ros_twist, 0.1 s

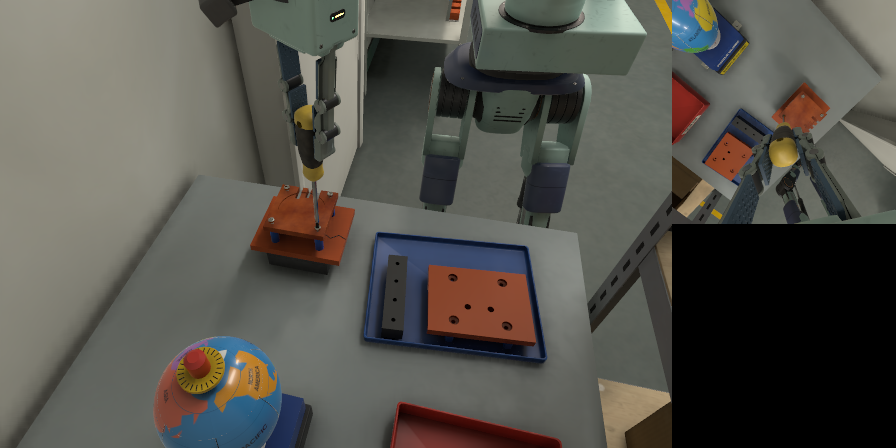R 483 -342 267, 1 -1 -100, -61 -79 0, 31. Base. Camera 902 -241 589, -65 -12 -75, -14 99 -3

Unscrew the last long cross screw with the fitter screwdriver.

twist: {linear: {x: -0.004, y: -0.009, z: 0.001}, angular: {x: -0.04, y: 0.09, z: 1.94}}
gripper: {position: 0.022}
cmd_vel: {linear: {x: 0.000, y: 0.000}, angular: {z: 0.00}}
